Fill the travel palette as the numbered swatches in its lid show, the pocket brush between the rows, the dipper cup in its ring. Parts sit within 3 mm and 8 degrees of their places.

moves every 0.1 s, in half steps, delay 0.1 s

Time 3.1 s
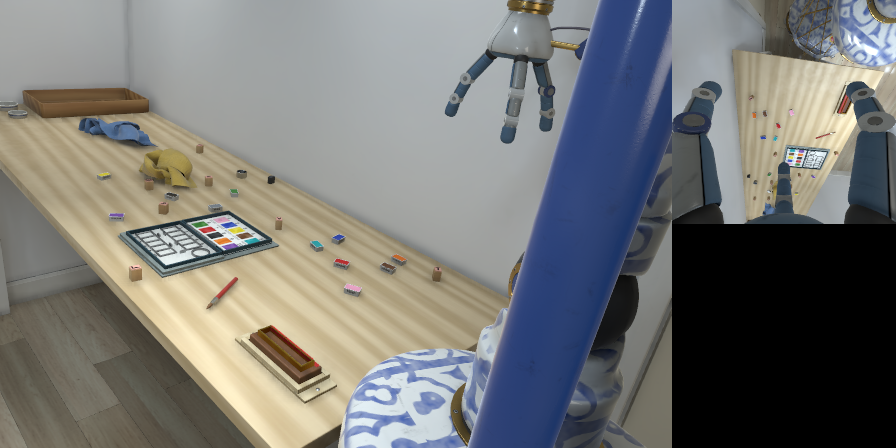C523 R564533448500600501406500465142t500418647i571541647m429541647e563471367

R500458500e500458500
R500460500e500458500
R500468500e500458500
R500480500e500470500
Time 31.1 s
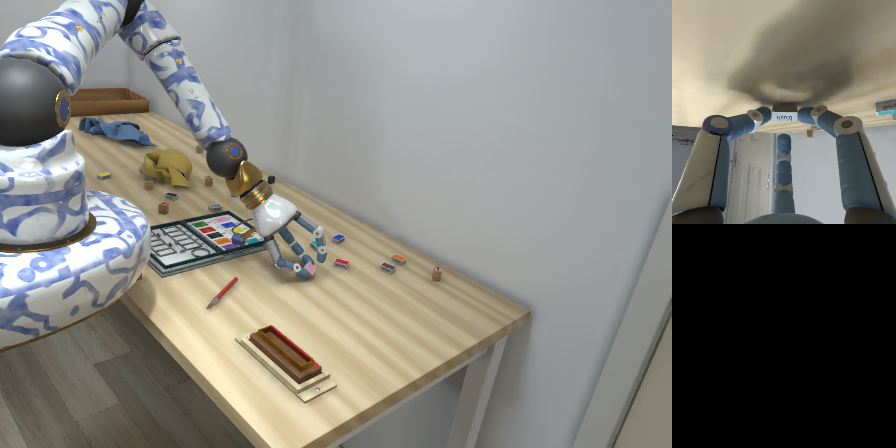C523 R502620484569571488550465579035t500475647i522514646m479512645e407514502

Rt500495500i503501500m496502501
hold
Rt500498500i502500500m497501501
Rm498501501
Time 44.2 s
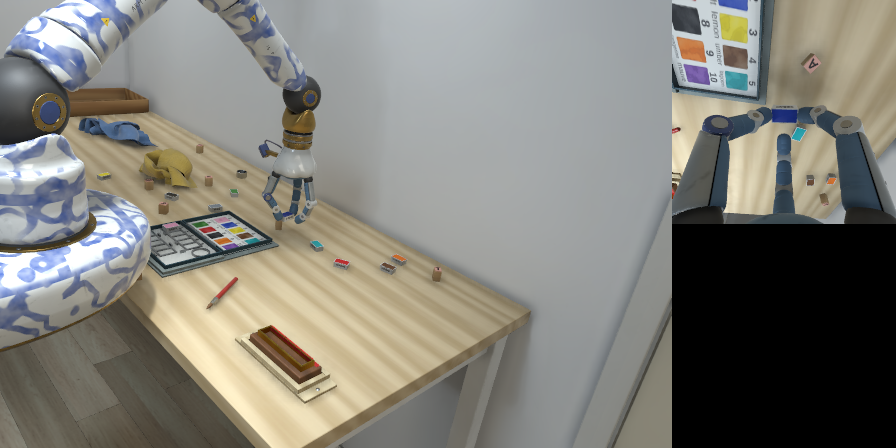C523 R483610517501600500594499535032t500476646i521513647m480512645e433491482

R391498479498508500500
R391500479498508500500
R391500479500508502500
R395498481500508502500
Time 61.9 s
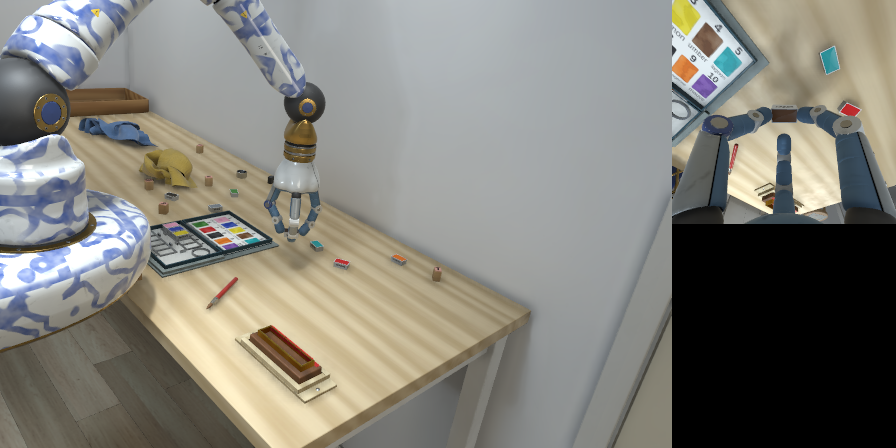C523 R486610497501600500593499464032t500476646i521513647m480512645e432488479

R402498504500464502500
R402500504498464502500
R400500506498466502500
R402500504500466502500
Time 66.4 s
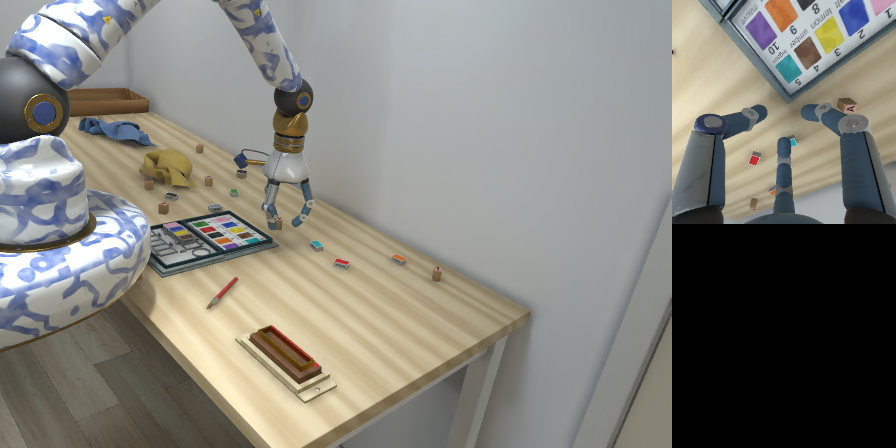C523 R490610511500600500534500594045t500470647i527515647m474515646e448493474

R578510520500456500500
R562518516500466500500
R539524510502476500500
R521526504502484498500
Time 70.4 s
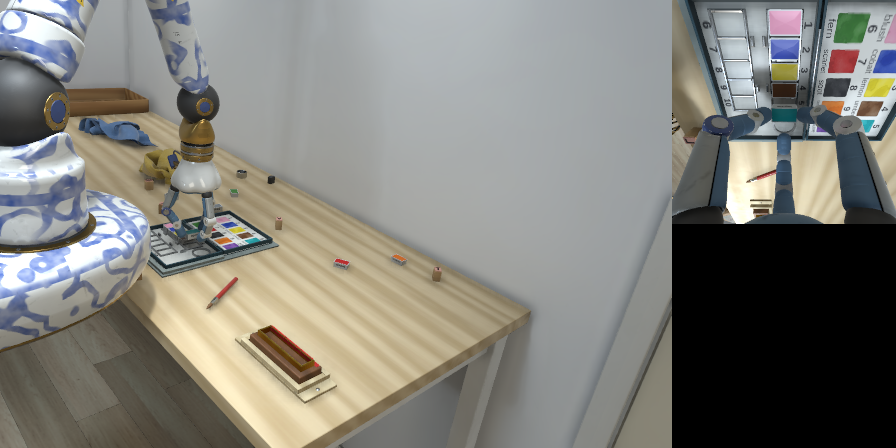C523 R444616495500600500598500521032t500476647i522513647m480511645e419480475

hold
hold
R502508502
R502516502500496500500
R500518502
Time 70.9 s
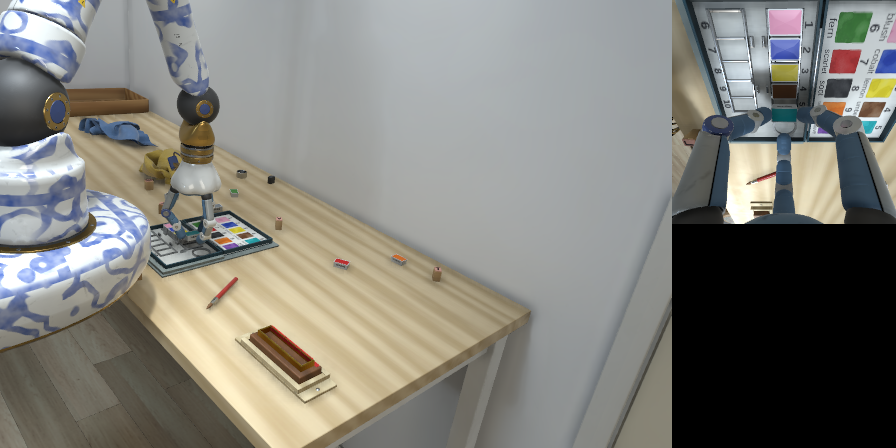C523 R445618495500600500598500522032t500476647i522513647m480511645e420481476

R500516500
R500512500
R500506500
R500502498
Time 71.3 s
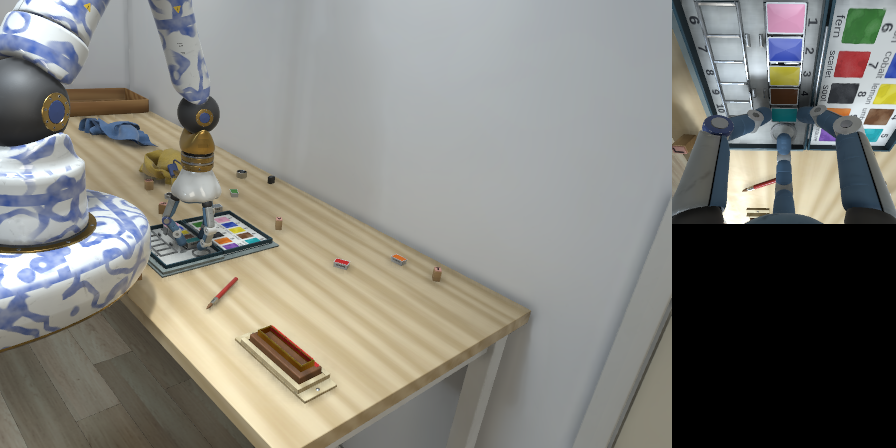C523 R445621496500600500597500523032t500476647i521513646m480511645e422483477

hold
R500500500
hold
Ri499498499
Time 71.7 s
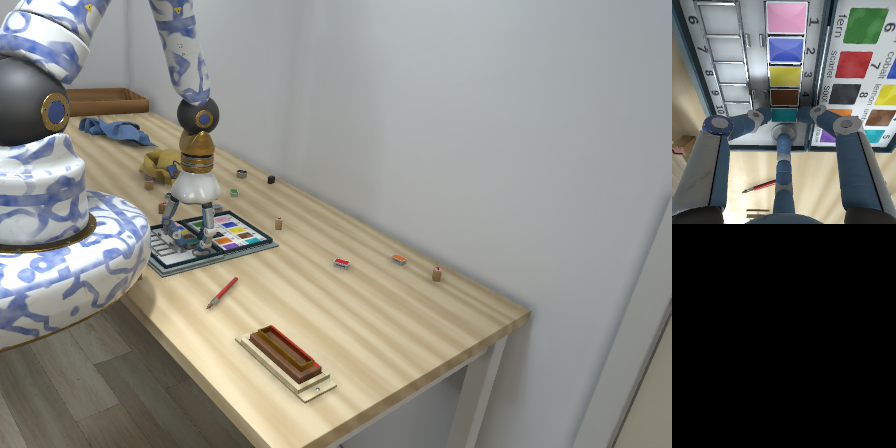C523 R445621495500600500597500523032t500476647i521513646m480511645e422483477

Rt500501500i500499500
R502500498t500499500i501500500
Rt500498500i501501500m499501500
Rt500497500i502501500m498501500
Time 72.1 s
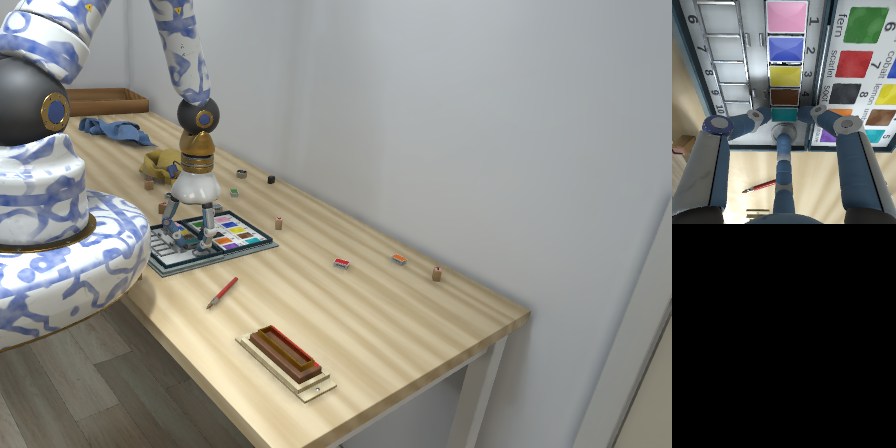C523 R445621495500600500597500523034t500475647i522513647m480511645e423483477

hold
Ri502501500m498501500
hold
Ri502502500
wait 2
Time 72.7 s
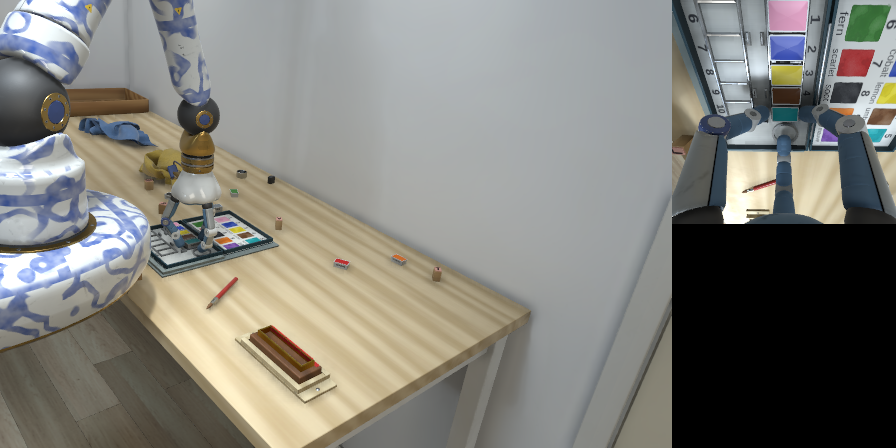C523 R445621495500600500597500523038t500472647i524514646m478513646e423483477

R500484500i502502501
R500470504500496500500t500497500i504503501m498501500
R502462518500488500500i503501501
R504460536500480500500i501500500m497502501
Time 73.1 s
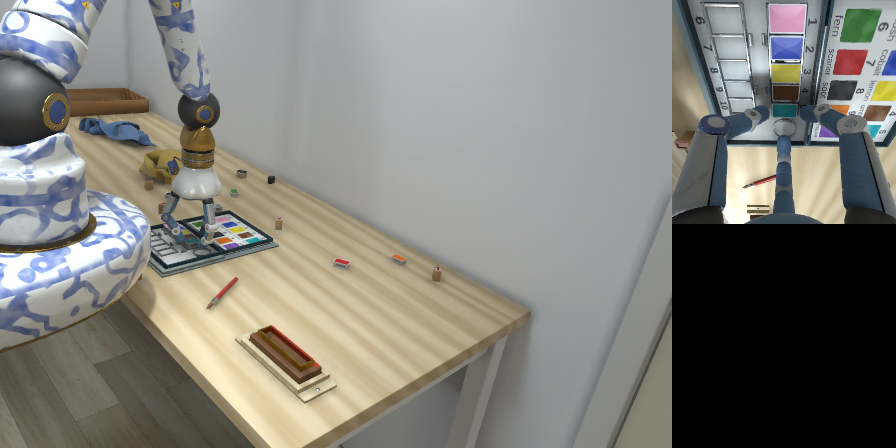C523 R445617496500600500597500526041t500471647i526516647m477513646e419480475

R506466560500474500500
R508478578500470500500m498501501
R511490589500466500500
R512498593500466502500
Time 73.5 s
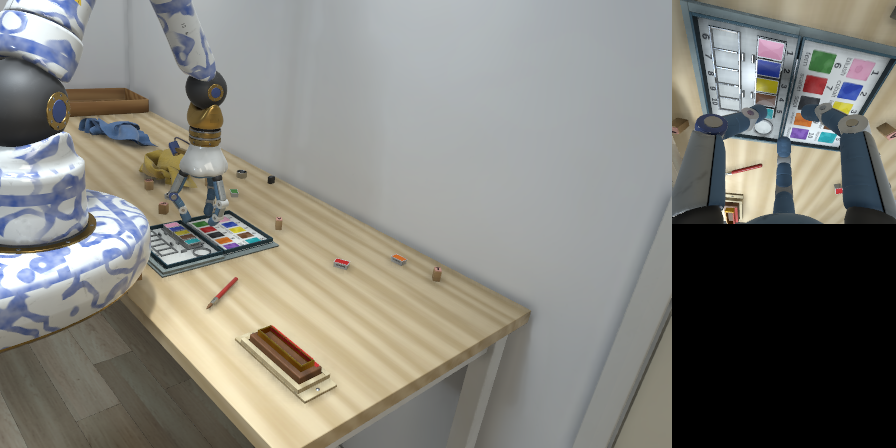C523 R446610510500600500589500545044t500470647i527516647m475515646e416482478

R511502591500466502500e502538540
R509502592500466500500
R510500594502466500500
R512500593502466500500
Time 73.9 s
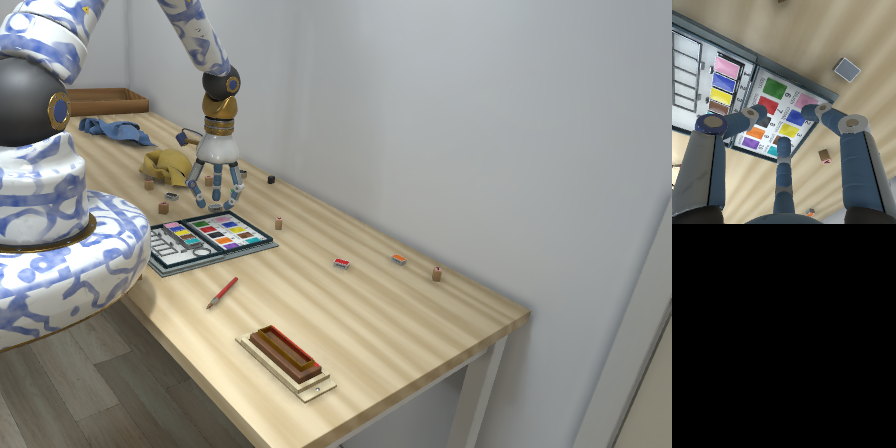C523 R448610531500600499574501567045t500470647i527516647m475515647e417491487

R512500593502464500500
R510502594502464500500
R510502594502466502500
R512500593502466502500
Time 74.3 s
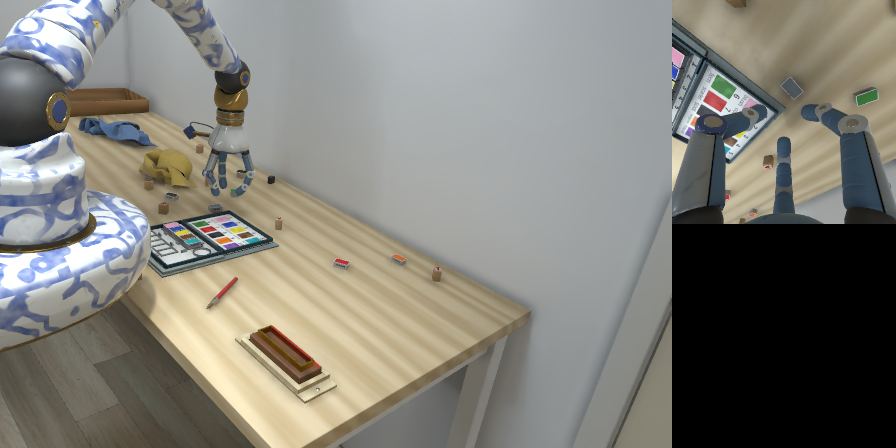C523 R450611551500600499554501584045t500470647i527516647m475515647e421503495

R511500591502466500500
R511504587504468500500
R510512575504474500500
R508518559502478500500
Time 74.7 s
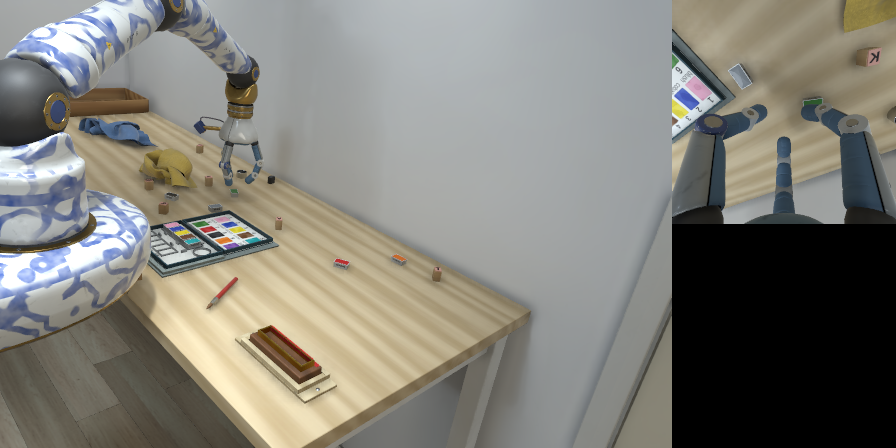C523 R453611571500600499531501595045t500470647i527516647m475515647e426522502

R504524538502484500500
R502524520502490500500
R501514508
hold
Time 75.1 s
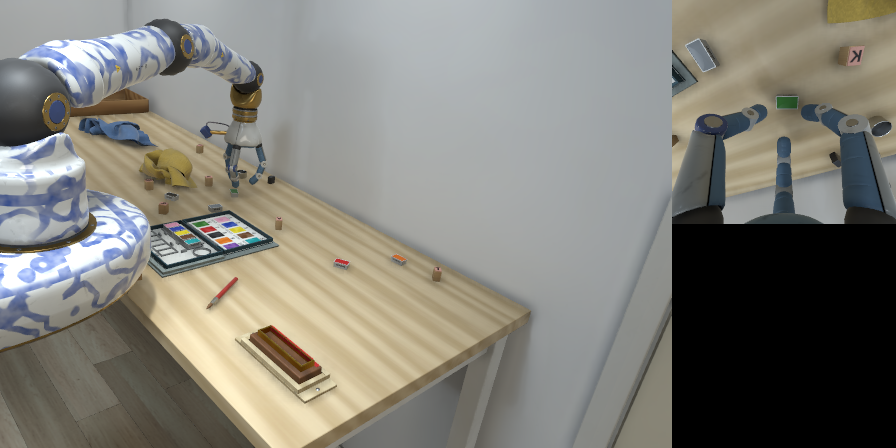C523 R453616578500600499521501598045t500470647i527516647m475515647e428535504

hold
hold
hold
R498510500502500500500
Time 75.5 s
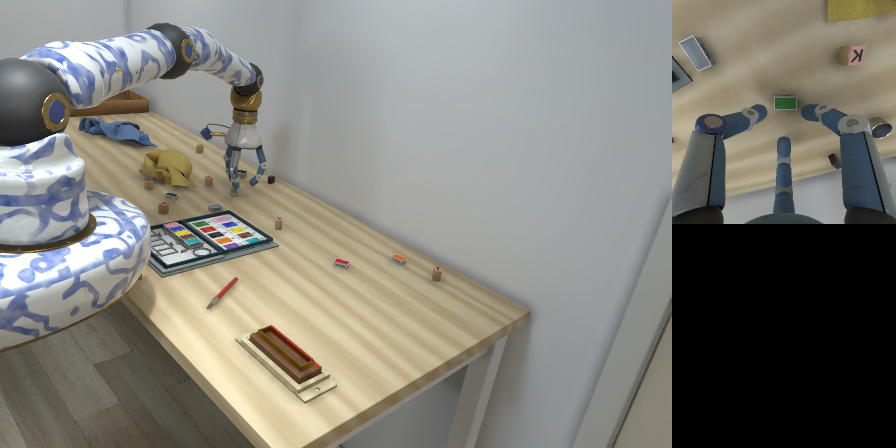C523 R453616578500600499521501598045t500470647i527516647m475515647e428534504

R496520500
R496524502
R498522502t500504500i497498500m502499500
R500518500t500506500i495497500m504498500
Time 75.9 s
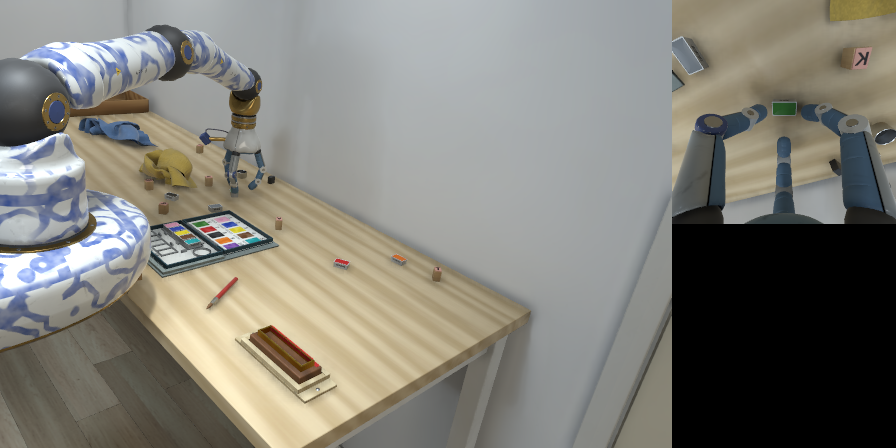C523 R453620578500600500521500598044t500470647i526516647m475515647e428537504

R500510498
R500504500t500502499i498499499m502499499
Rt500503499i497498499m503498499
Ri497498499m503498499
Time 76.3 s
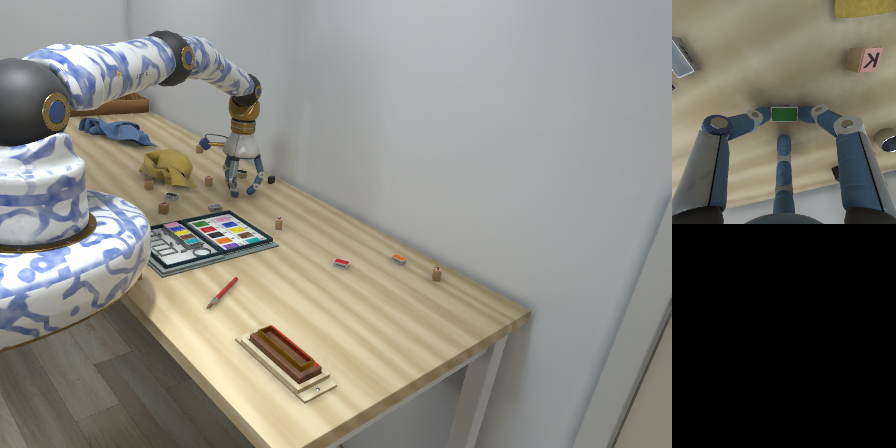C523 R453623578500600500521500598035t500475647i522513646m478513646e428538504

hold
R500496500
R500484500
R500470496500504500500
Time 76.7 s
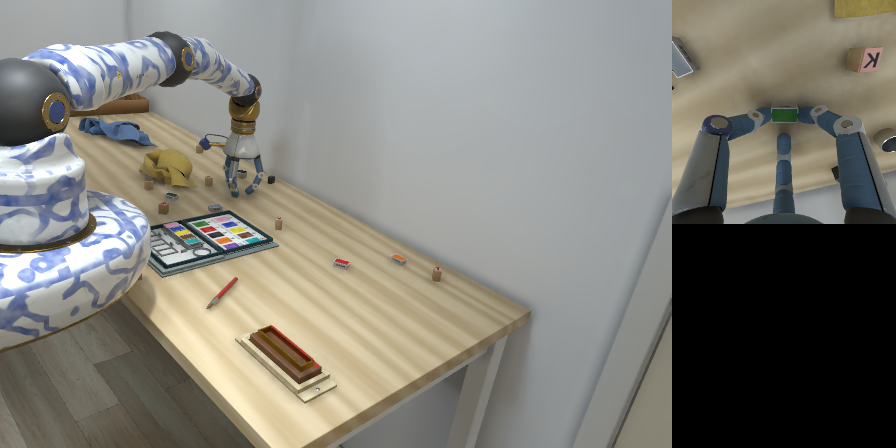C523 R453622578500600500521500598032t500476646i521513646m481511646e428537504

R492460485500512500500i498497499
R485454469500520500500
R476460446500526500500
R470470427500530500500
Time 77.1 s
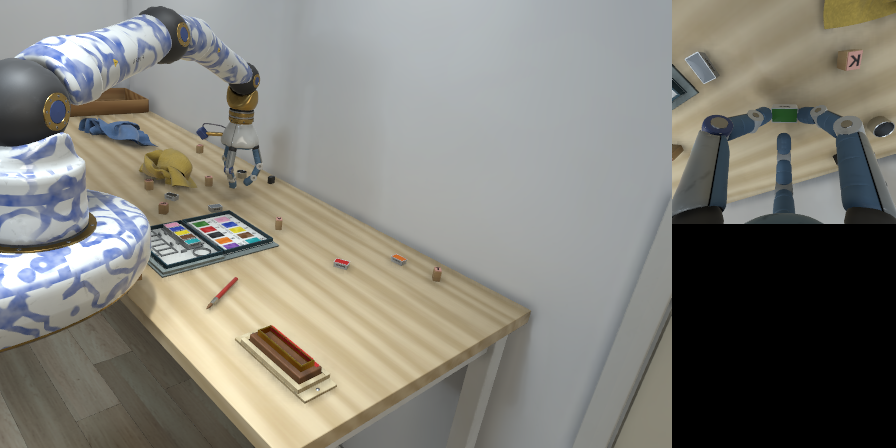C523 R450613574500600501532499595032t500476646i521513646m481511646e424519501

R463482417498534500500
R461492412498536500500e457420468
R463498411498534500500
R462498409498534500500
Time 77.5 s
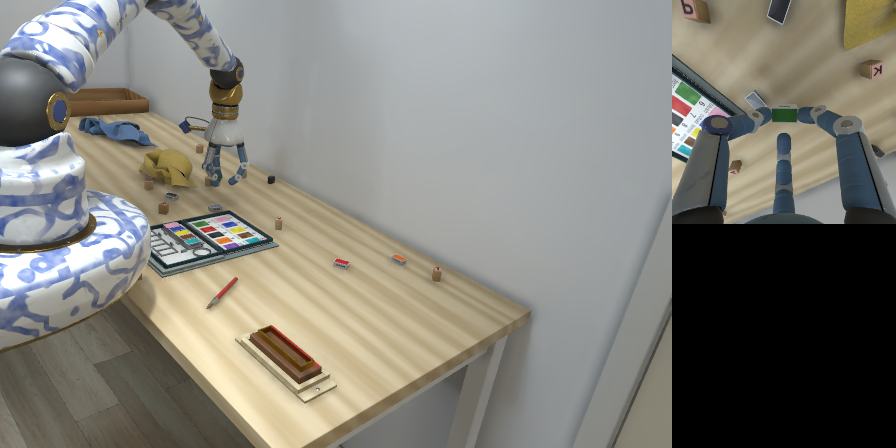C523 R443610556500600502555498584032t500476646i521513646m481511646e415499493

R463500411496534500500
R461500412496536500500
R461500412498536500500
R463500411498534500500
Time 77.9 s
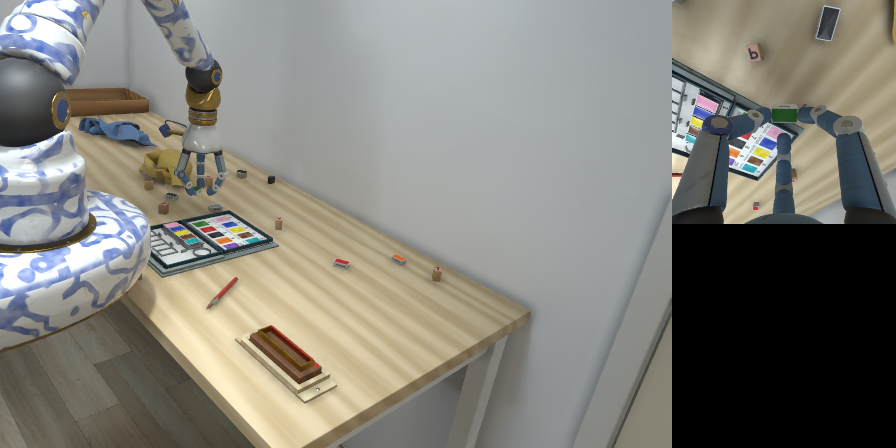C523 R434610536500600501575499566032t500476646i521513646m481511646e408487485

R463498411498534500500
R463500413498534500500
R463502415498534500500
R466504421498532500500
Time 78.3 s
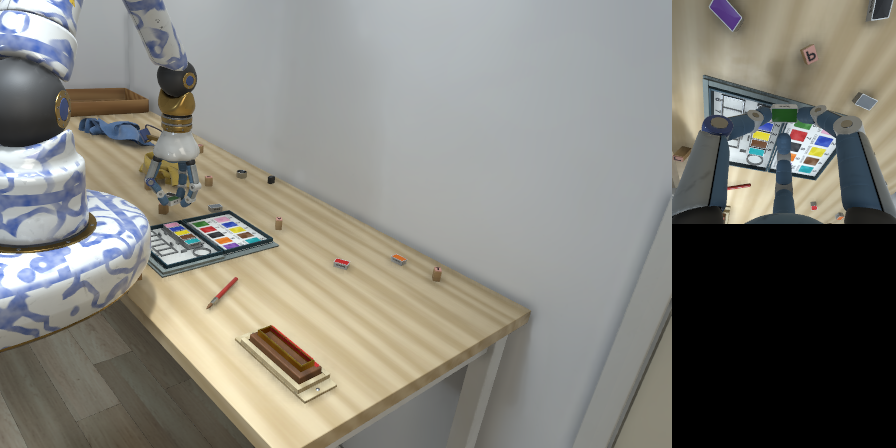C523 R426611517500600501590499544032t500476646i521513646m481511646e404479476

R471512433498528500500
R476520446498522500500
R487526467498516500500
R494524484498510500500
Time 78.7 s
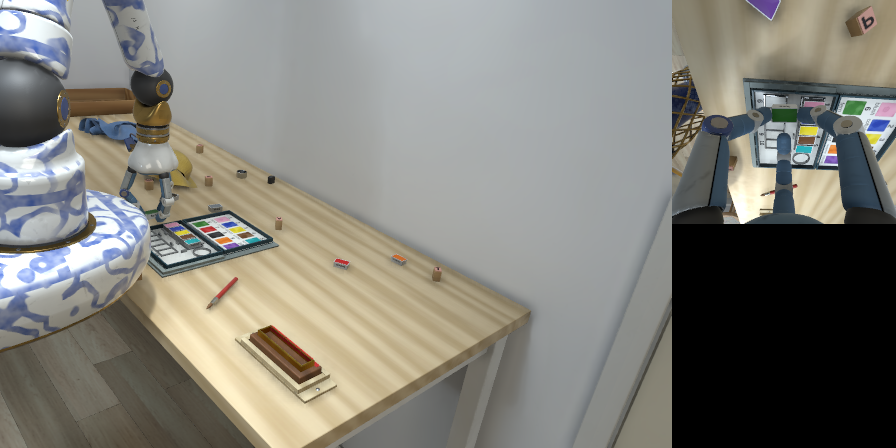C523 R420614503501600501597499526032t500476646i521513646m481511646e402478475

R497516494
hold
hold
hold
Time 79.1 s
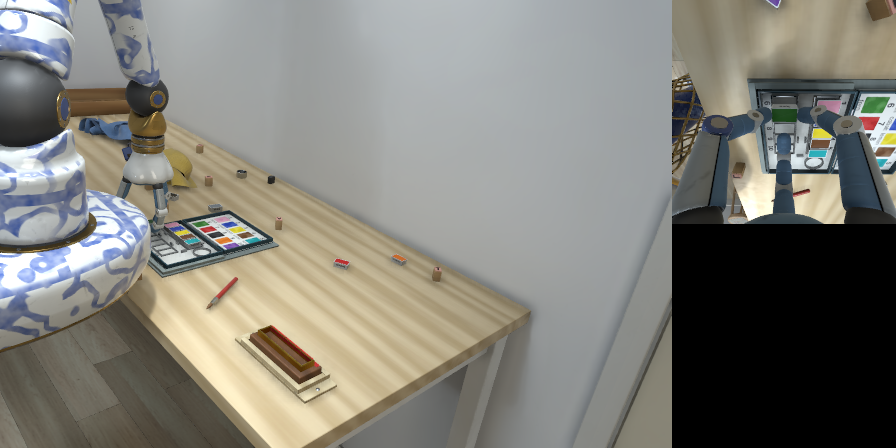C523 R420617502501600500597499523032t500476646i521513646m481511646e403479476

R500506502
R498514504
R498516502
R500514500502498502500
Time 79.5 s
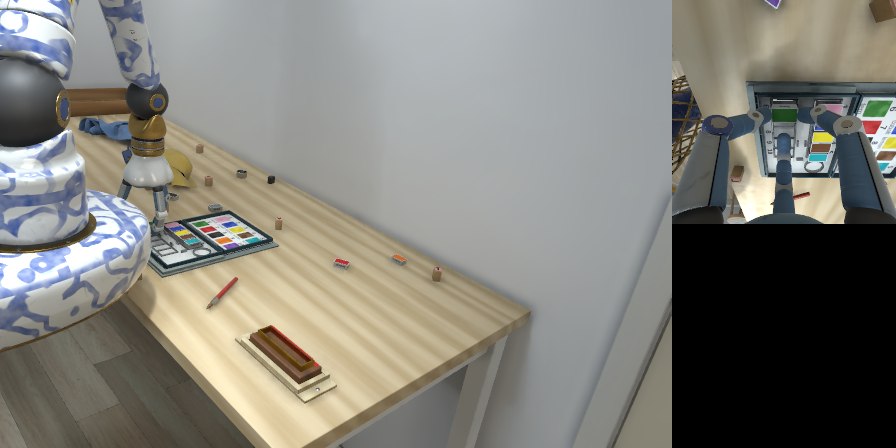C523 R420619502501600500597499523032t500476646i521513646m481511646e404481478

R500510498
R502508500500500500500
Ri499497499
hold
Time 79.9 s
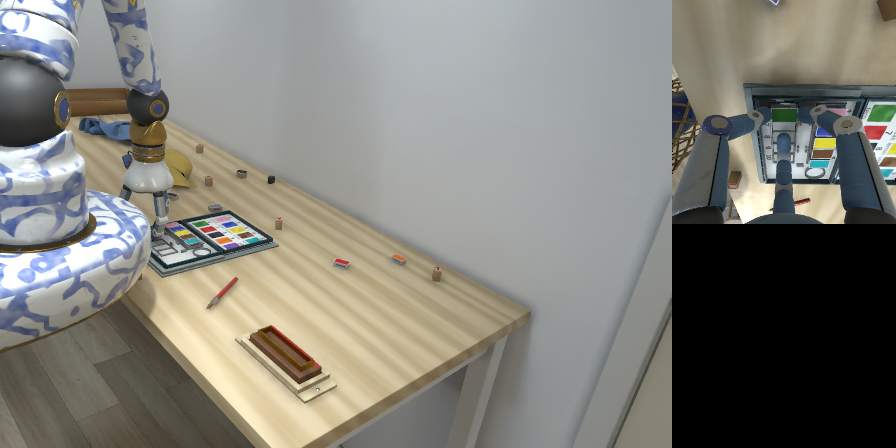C523 R420621502500600500597500523032t500476646i521513646m481511646e406482479

hold
Rt500501500i499499500
Rt500501500i499500500
Rt500499500i501501500m499501500
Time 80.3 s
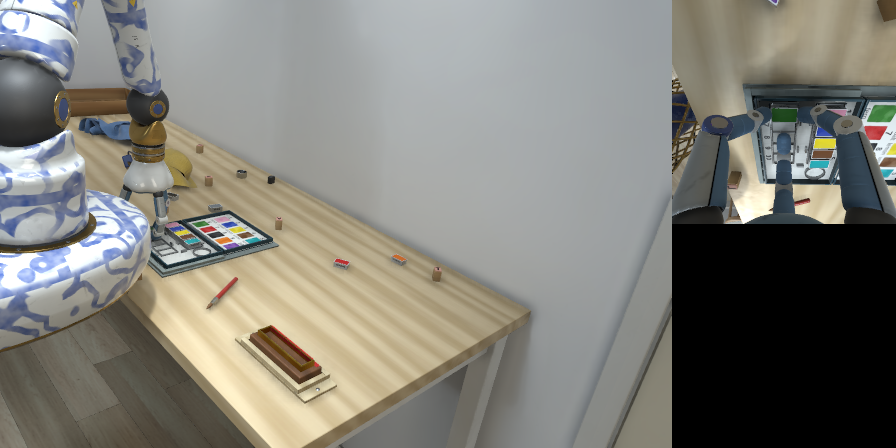C523 R420621502500600500597500523032t500475647i522513646m481511646e406482479

R502500498t500498500i502501500m498501500
Rt500497500m497501500
Rm498501500
hold
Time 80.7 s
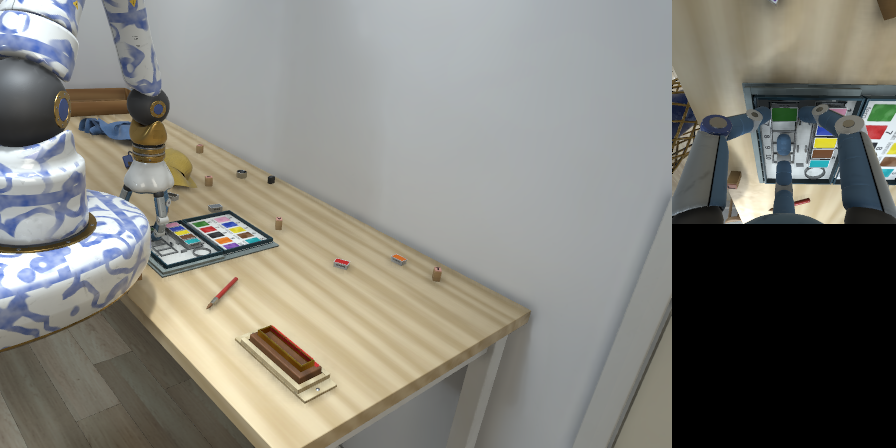C523 R420621502500600500597500523036t500474646i523514647m478512646e406482479

Rt500497500
hold
hold
Rt500497501
hold
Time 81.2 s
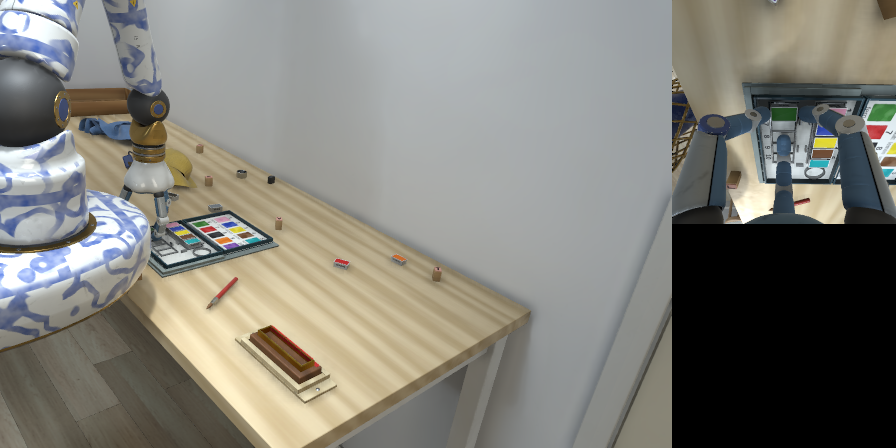C523 R420621502500600500597500523037t500474646i524514647m478512646e406482479

Rt500496501
R498490500
R500476500500502500500
R514462499500508500500t500496501i502501500m498502500
R536454496500516500500t500499500m497502501
